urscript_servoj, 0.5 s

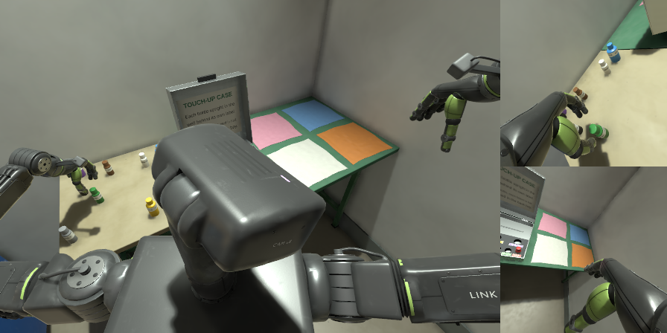R joints 24 117 20 92 116 -94 10, 314 -449 1198, 0 0 -100, 100 0 0, 96, tips 15 -12 123, 21 106 124, 4 106 125, -13 107 122, -28 104 102. L joints 87 94 -80 102 82 -61 16, 435 511 898, 1 0 -100, -100 -10 -1, 47, tips 14 -16 124, 24 -78 125, 7 -78 126, -10 -40 66, -21 -39 59. Torso joints 294. Base. Camera -129 -58 1497, 73 1 -68, 1 -100 -1
servoj([0.4220, 2.0359, 0.3446, 1.6025, 2.0282, -1.6426, 0.1819]) # right
rq_move(0) # right
set_thumb([0.015, -0.012, 0.123]) # right
set_index([0.021, 0.106, 0.124]) # right
set_middle([0.004, 0.106, 0.125]) # right
set_ring([-0.013, 0.107, 0.122]) # right
set_little([-0.028, 0.104, 0.102]) # right
servoj([1.5259, 1.6387, -1.3962, 1.7810, 1.4295, -1.0658, 0.2769]) # left
rq_move(129) # left
set_thumb([0.014, -0.016, 0.124]) # left
set_index([0.024, -0.078, 0.125]) # left
set_middle([0.007, -0.078, 0.126]) # left
set_ring([-0.010, -0.040, 0.066]) # left
set_little([-0.021, -0.039, 0.059]) # left
set_torso([0.294])
set_base([0.000, 0.000, 0.0000])

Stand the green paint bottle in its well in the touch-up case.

servoj([1.5206, 1.6360, -1.4000, 1.7812, 1.4249, -1.0572, 0.2822]) # left
set_thumb([0.015, -0.016, 0.124]) # left
set_index([0.024, -0.077, 0.125]) # left
set_ring([-0.010, -0.040, 0.065]) # left
set_base([0.000, 0.000, -0.0003])
